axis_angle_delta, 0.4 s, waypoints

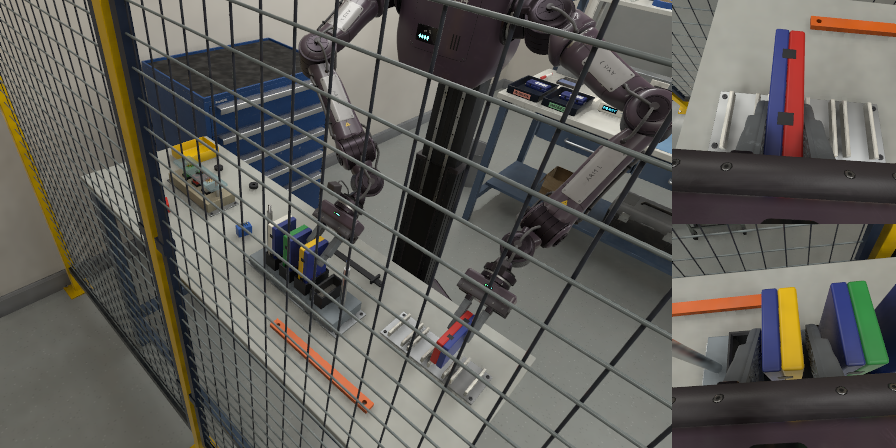R 626 46 966, 76 -6 -64, -8 -100 0, 40. L 555 393 933, 76 -6 -65, -8 -100 0, 28. Base. Camera 1207 508 1651, -64 -45 -62, -63 77 9

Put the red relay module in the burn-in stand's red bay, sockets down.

right position: -0.1 0.0 0.0
left position: 0.0 0.0 4.1; rotation: -0.18 -0.97 -0.18 0.3; gripper: 1.6
base: 0.0 0.0 0.0
